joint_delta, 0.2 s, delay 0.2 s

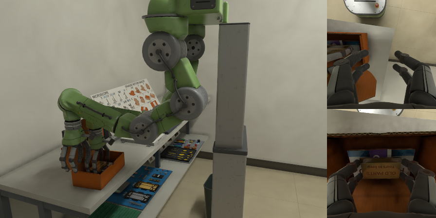R joints -27 11 12 81 132 131 70, 467 2 51, 0 0 -100, 0 100 0, 92, tips 19 -55 147, 18 53 147, -18 53 147, -18 -56 146. L joints -3 -27 70 67 124 143 36, 447 181 145, 0 0 -100, 1 100 0, 59, tips 18 37 146, 18 -38 147, -18 -37 147, -18 37 146. Torso joints 744. Base. Camera -131 961 596, 27 -93 -25, -96 -27 -2

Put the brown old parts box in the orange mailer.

R500499500501499500500513t500495499i500508500m500508500r500495500 L500499501500500500500499t500500500i500500500m500500500r500500500 B500500500
